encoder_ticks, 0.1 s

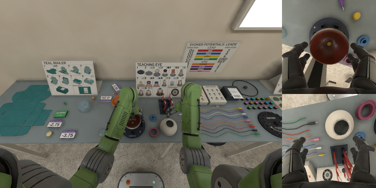R joints 7 -13 58 71 113 156 23, 477 -249 125, 0 0 -100, 13 99 0, 126, tips 18 -71 147, 18 71 147, -18 71 147, -18 -71 147. L joints -20 -18 69 59 125 141 -102, 458 60 113, 0 0 -100, 39 -92 0, 114, tips 19 65 147, 18 -64 147, -18 -64 147, -18 65 146. Torso joints 808. Base. Head 0 50. Camera 110 -1 791, 64 0 -77, 0 -100 0
2132,1905,2704,2852,3335,3823,2308,126,18,-71,147,18,71,147,-18,71,147,-18,-71,147,1821,1842,2830,2722,3472,3655,886,114,19,65,147,18,-64,147,-18,-64,147,-18,65,146,808,0,0,2048,2049,2617

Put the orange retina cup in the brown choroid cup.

2132,1906,2704,2852,3335,3823,2308,106,18,-62,147,18,59,147,-18,59,147,-18,-59,147,1831,1846,2876,2690,3441,3694,845,114,19,65,147,18,-65,147,-18,-65,147,-18,65,146,808,0,0,2048,2047,2617
